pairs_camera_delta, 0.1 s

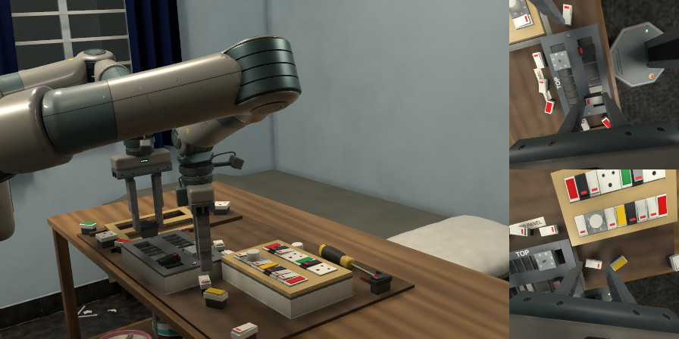R -104 185 1248, 6 97 23, 21 21 -95, 56. L -249 123 1410, 6 97 23, -88 17 -45, 44. Base. Camera 544, -6 -97 -23

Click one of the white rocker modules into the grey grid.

R: position x=+0 y=+0 z=+0 rotation rx=+0.0 ry=+0.5 rz=+0.2 | L: position x=-3 y=+2 z=-10 rotation rx=-0.5 ry=-4.3 rz=-0.5 grip=-9 | base forward=+0 left=+0 turn_left=+0.0
